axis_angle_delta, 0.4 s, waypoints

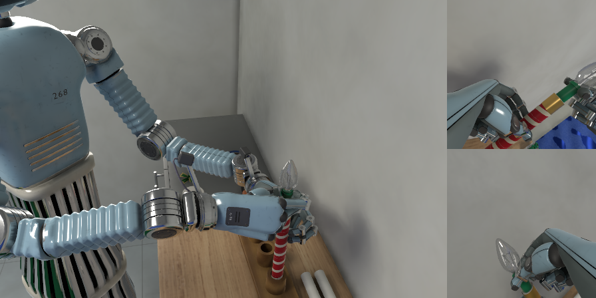R 666 135 311, -14 93 -34, 98 17 8, 2, tips 17 70 126, 16 107 128, 7 69 79, -9 64 58, -22 62 51. L 664 150 194, 18 -98 -1, -98 -18 0, 21, tips 16 -70 128, 25 -108 127, 7 -108 127, -10 -63 58, -22 -62 51. Camera 883 -390 791, -47 68 -56, 82 57 0

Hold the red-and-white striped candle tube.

right position: 0.0 0.0 -0.6; rotation: -0.98 -0.18 -0.09 0.1; gripper: 0.0; thumb: -0.1 0.5 -0.1; index: 0.1 -0.8 -0.1; middle: 0.0 -0.1 -0.4; ring: 0.0 0.0 0.0; little: 0.1 0.0 0.0
left position: 0.0 0.0 0.0; gripper: 0.6; thumb: 0.0 -0.5 -0.1; index: 0.0 0.4 -0.1; middle: 0.0 0.3 -0.1; ring: 0.0 0.0 0.0; little: 0.1 0.0 0.0
